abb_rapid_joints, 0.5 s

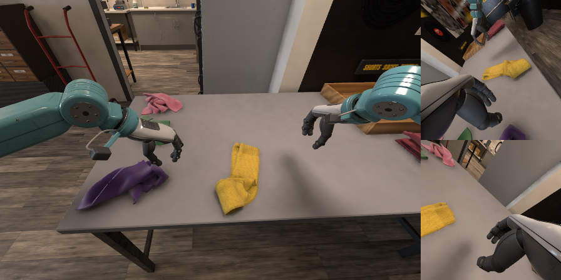R joints 115 66 -100 115 66 -66 55, 549 -301 952, 0 0 -100, 100 0 0, 43, tips 15 18 124, 21 76 125, 4 76 126. L joints 91 51 -74 117 85 -62 2, 482 121 933, 0 0 -100, -46 89 0, 26, tips 15 -26 124, 21 -67 125, 4 -67 125. Torso joints 220. Base. Head 0 43. Camera 188 0 1279, 73 0 -68, 0 -100 0
T_ROB_R: MoveAbsJ [114.6,66.2,-99.6,115.1,66.1,-66.4,55.1], vmax, fine, tool0;
T_ROB_R: g_MoveTo 43.0;
T_ROB_R: Set_thumb [15.2,17.7,124.4];
T_ROB_R: Set_index [21.1,75.9,125.5];
T_ROB_R: Set_middle [4.0,75.6,125.7];
T_ROB_L: MoveAbsJ [90.7,50.7,-74.3,116.5,85.4,-62.3,2.0], vmax, fine, tool0;
T_ROB_L: g_MoveTo 26.0;
T_ROB_L: Set_thumb [15.0,-26.4,123.9];
T_ROB_L: Set_index [21.3,-67.4,125.3];
T_ROB_L: Set_middle [3.9,-67.5,125.1];
Set_torso [220.2];
Set_base [0.0,0.0,0.0];
Set_head [0.0,42.9];

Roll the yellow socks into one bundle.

T_ROB_R: MoveAbsJ [112.7,55.8,-98.8,123.6,56.5,-82.0,84.8], vmax, fine, tool0;
T_ROB_R: g_MoveTo 62.3;
T_ROB_R: Set_thumb [15.2,8.8,124.4];
T_ROB_R: Set_index [21.1,84.9,125.5];
T_ROB_R: Set_middle [4.0,85.6,125.7];
T_ROB_L: g_MoveTo 25.9;
T_ROB_L: Set_thumb [15.1,-27.0,123.9];
T_ROB_L: Set_index [21.4,-67.6,125.3];
T_ROB_L: Set_middle [3.9,-67.6,125.1];
Set_base [0.1,0.0,0.0];
